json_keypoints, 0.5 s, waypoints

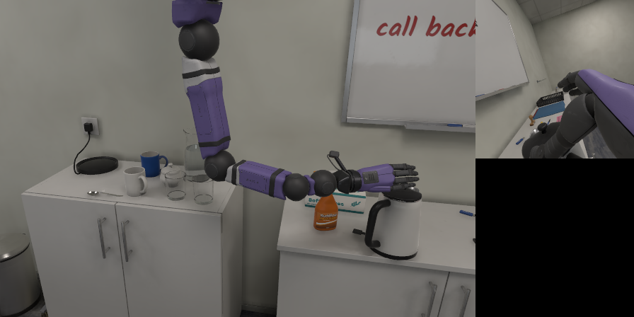R -395 -421 200, 10 -94 -33, -85 -25 46, 93, tips 15 -13 119, 21 110 115, 4 113 118, -12 113 115, -28 109 94. Base. Camera -927 518 607, 77 -54 -35, -57 -82 1
{"arm": {"points": [-406.9, -308.7, 239.6, -346.3, -407.1, 174.3, -442.7, -435.7, 226.1], "thumb": [15.0, -12.9, 119.5], "index": [21.2, 109.8, 114.7], "middle": [4.2, 113.0, 117.7], "ring": [-12.0, 113.1, 115.0], "little": [-28.4, 108.5, 93.6]}, "base": [0.0, 0.0, 0.000]}

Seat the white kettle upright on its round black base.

{"arm": {"points": [-373.1, -241.6, 156.0, -325.4, -362.8, 130.9, -433.3, -359.5, 164.5], "thumb": [15.0, -13.0, 121.0], "index": [21.2, 107.0, 116.8], "middle": [4.2, 108.9, 121.2], "ring": [-12.4, 108.0, 117.7], "little": [-28.4, 104.1, 96.6]}}
